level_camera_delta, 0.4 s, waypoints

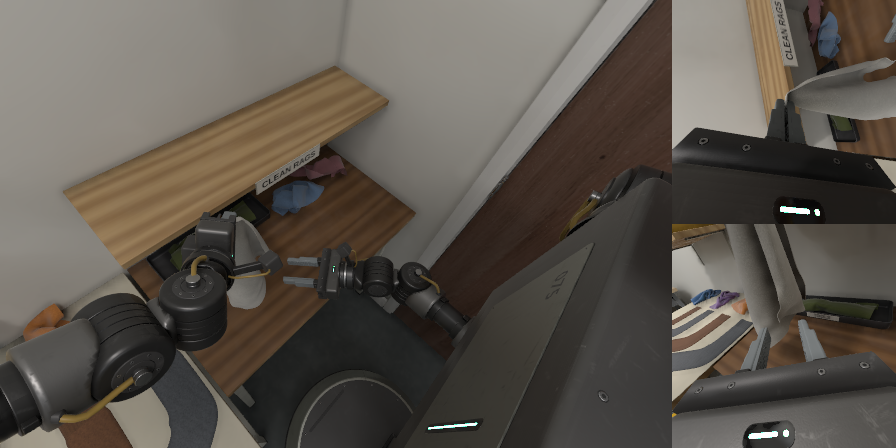R -18 704 338, -97 21 11, 11 0 99, 40. L -126 477 319, -4 42 91, -7 90 -43, 2. Camera 868, 11 82 56, 99 -13 0

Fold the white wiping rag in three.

R489501500500500500497 L500500500500500500498
